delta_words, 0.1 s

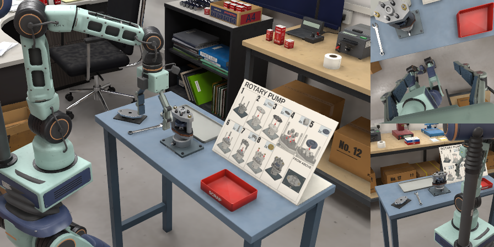R -94 760 1376, 0 100 0, 66 0 -75, 123. Base. Camera 981, 1 49 87, 100 -2 0

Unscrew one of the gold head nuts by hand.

R right 9 down 1 away 30 cw 25 close 34 B500500500
